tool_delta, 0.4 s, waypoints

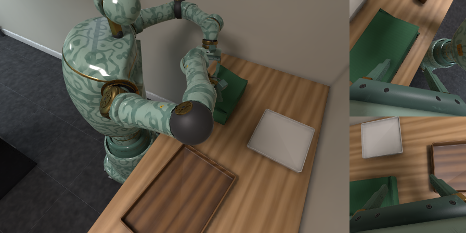R 126 613 478, 38 90 -21, -47 -1 -88, 110. L 119 656 725, -10 91 -40, -97 0 25, 90. Base. Camera 794, -3 81 59, 100 4 0

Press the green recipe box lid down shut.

R500500500 L492505513500500500499 B500500500
